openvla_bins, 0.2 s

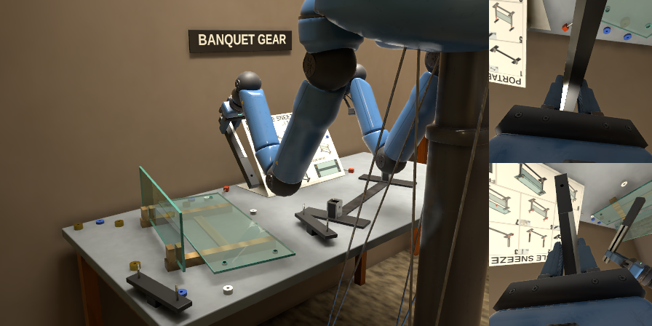R 228 -157 1585, -69 65 32, -21 24 -95, 29. L -57 -119 1499, -30 53 79, -87 18 -46, 29. Base. Camera 532, -2 -97 -25

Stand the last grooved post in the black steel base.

128 128 128 128 128 128 2 128 128 128 128 128 128 0 123 120 130
